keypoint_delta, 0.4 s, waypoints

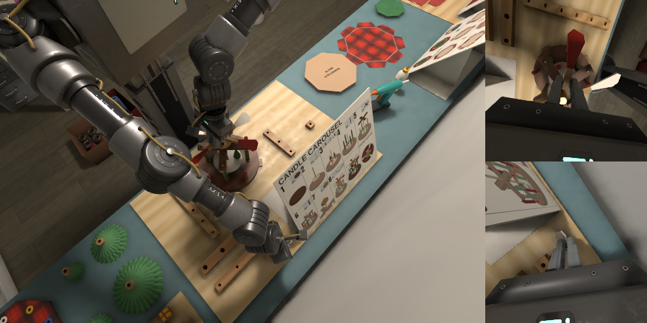R 76 836 86, 35 94 3, 34 -10 -94, 7. L -135 655 368, -15 98 -14, -70 0 72, 17. Base. Camera 877, -7 91 41, 100 7 0

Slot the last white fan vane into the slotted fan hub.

R484451500511494503503498515 L525462506483495498487500503
